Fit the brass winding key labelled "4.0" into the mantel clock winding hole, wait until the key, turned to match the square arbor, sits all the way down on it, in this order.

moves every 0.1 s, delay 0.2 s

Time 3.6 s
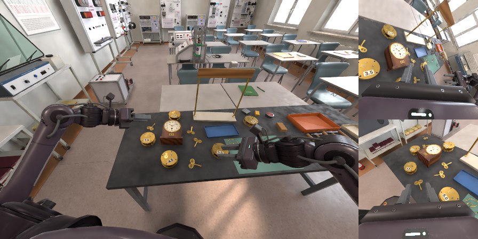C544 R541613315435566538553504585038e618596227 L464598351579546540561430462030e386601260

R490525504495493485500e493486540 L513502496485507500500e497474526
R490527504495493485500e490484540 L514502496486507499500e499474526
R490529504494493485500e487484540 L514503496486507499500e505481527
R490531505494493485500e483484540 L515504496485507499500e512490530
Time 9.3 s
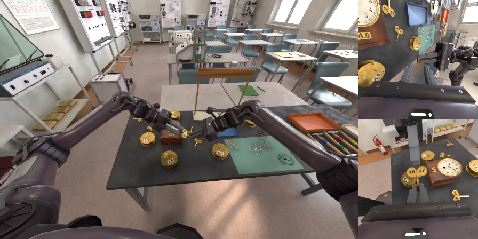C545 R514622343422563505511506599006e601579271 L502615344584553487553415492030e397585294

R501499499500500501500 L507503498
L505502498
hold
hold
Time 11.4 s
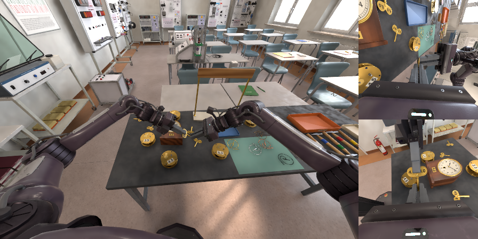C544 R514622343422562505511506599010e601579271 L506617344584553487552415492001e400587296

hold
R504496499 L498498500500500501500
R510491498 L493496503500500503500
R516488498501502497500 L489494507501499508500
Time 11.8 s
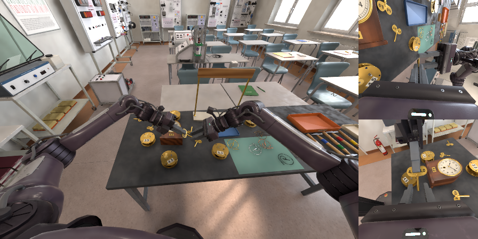C544 R514622343422562505511506599028e601579271 L506617344584553487552415492001e400587296

R520489498503504491500 L488494511502498513500
R520491499504505487500 L488496515502498516500e511475520
R518493500504506485500 L488498517501498518500e514467523
R517495500504506484500 L489498518501498519500e519467523
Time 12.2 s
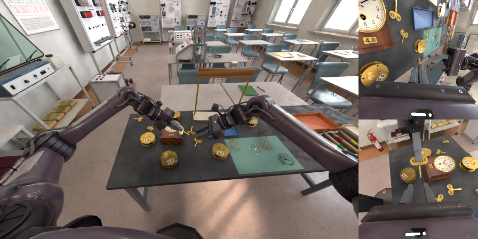C544 R522618343428569510516502599028e605576269 L501616348576564489564424492001e401583299

R516495500504506484500 L490499518502498519500e521466521
R515496500504506485500e501479503 L490500518502498518500e523465520
R514496499504506486500e502475502 L490501518502498518500e527466518
R512496499503505489500e500479502 L491502518502498518500e531469516
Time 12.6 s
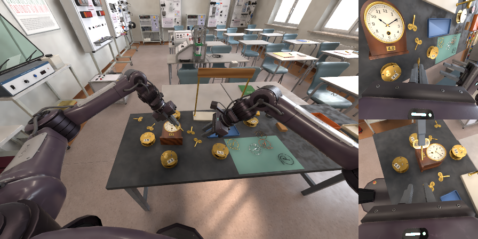C545 R529616343448583521524491597028e607569269 L496615357555583493583445493001e407568308

R510498498502503493500e499485502 L491504518502498519500e535469514
R507499499501501496500e499491501 L492506518502498519500e539469512
L492507518502498518500e543472510
L492510517502498518500e547479508
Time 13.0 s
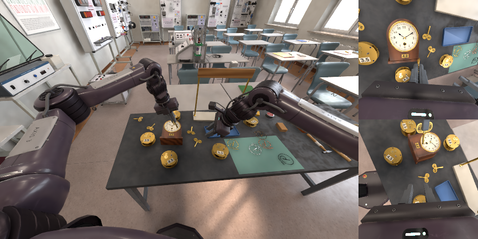C544 R534615343462588527529484594028e608560269 L492617366530595496595470494001e419554314

L492515516502498518500e551488506
L494517513502498514500e545496504
L497517507501499507500e529502502
L498514502e515502501
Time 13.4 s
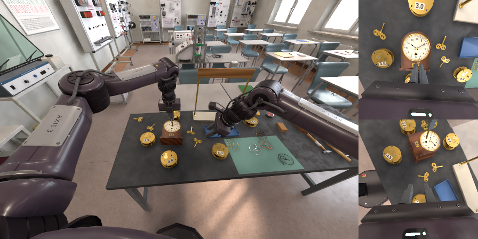C545 R534615343463589527528483594028e608559269 L488623374503600499600497497001e438544317

L498510500e507502500
L499504499e505501500
hold
L500500498
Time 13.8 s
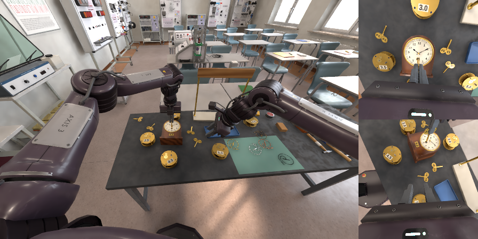C545 R534615343462589527528483594028e608559269 L488628376500600500600500497001e444544317

hold
hold
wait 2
R498499498 L498499497
hold
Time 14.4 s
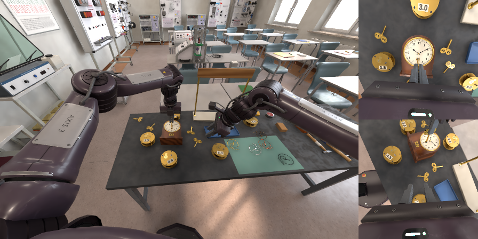C545 R534615343462589527528483594028e608559269 L488629376500600500600500497001e444544317

hold
hold
L500502498
L500504499
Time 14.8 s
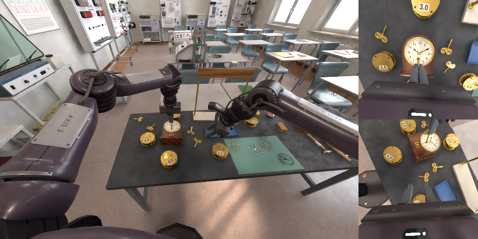C545 R534615343462589527528483594028e608559269 L488629376500600500600500497001e443544317

L500505499e508501500
L500505499e507500500
L499505498e506504501
L499507498e505506501
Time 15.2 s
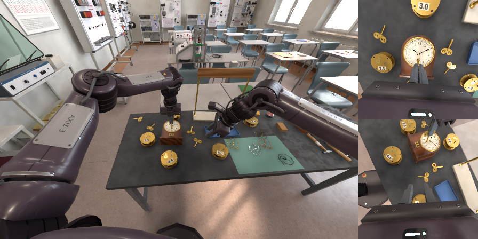C545 R534615343462589527528484594028e608559269 L488631376500600500600500497001e444544317

L499506498e506505501
L499505498
L500504498
L500503498
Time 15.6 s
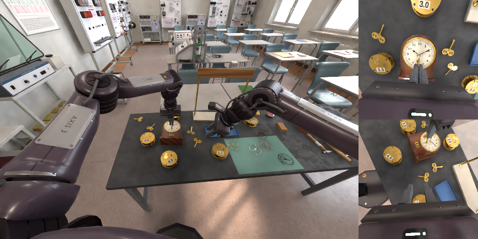C545 R534615343462589527528483594028e608559269 L488634376500600500600500497001e444545318

hold
hold
hold
L499502498500500500529
hold
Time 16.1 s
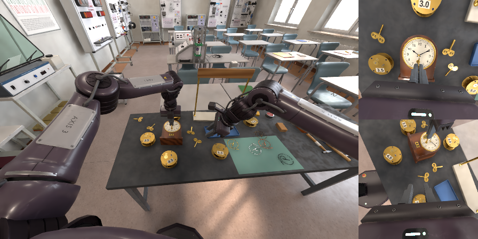C544 R534615343462589527528483594028e608559269 L488634376500600500600500497001e445545318

hold
hold
hold
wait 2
L500499498
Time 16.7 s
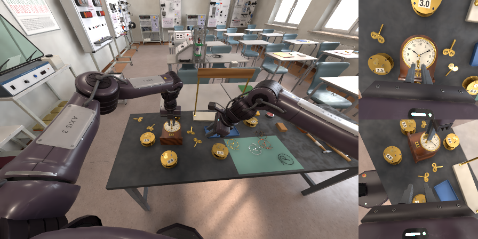C545 R534615343462589527528484594028e608559269 L488635376500600500600500497022e444545318

L500495498
L499487497
L498477495502500499500
L497467491505500498500
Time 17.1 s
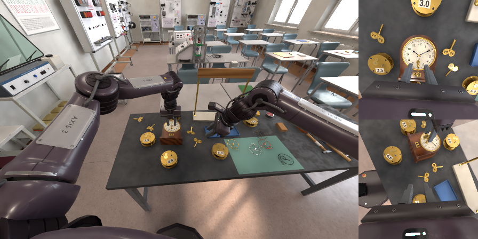C545 R534615343462589527528483594028e608559269 L488634376500600500600500497030e444545318

L495465488509500498500e470474490
L494470486513500496500e462476487
L495476484514500495500e459486486
L495480483514500495500
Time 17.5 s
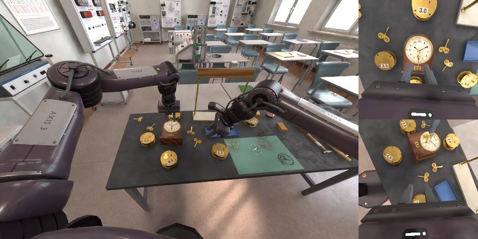C545 R534615343462589527528484594028e608559269 L487622373502600508600498497030e434536315

L495484484511500497500
L496487486507500498500
R500500499 L498492490
hold
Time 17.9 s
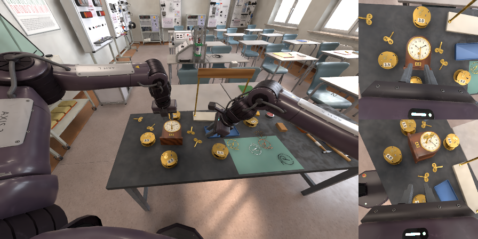C544 R534615343462589527528483594028e608559269 L484613366509596528600492496030e417532309

L500499498500500500500
hold
hold
hold
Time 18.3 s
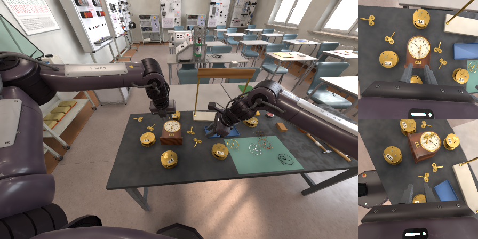C544 R534615343462589527528484594028e608559269 L484611364510595531600491496030e414531307

hold
hold
hold
hold
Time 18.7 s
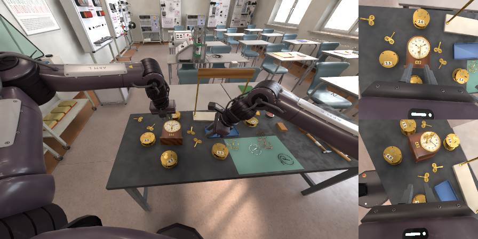C544 R534615343462589527528483594028e608559269 L484611364510595531600491496030e413531307

hold
hold
hold
hold
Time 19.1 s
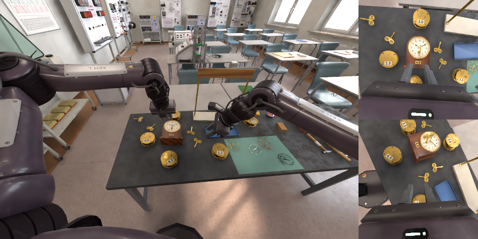C544 R534615343462589527528483594028e608559269 L484611364510595531600491496030e413531307

hold
hold
hold
hold
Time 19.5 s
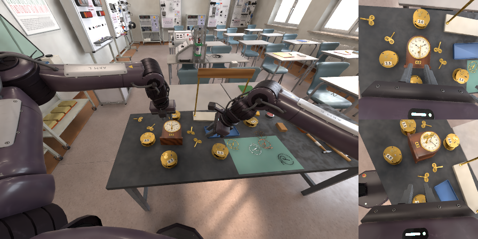C544 R534615343462589527528483594028e608559269 L484611364510595531600491496030e413531307

done
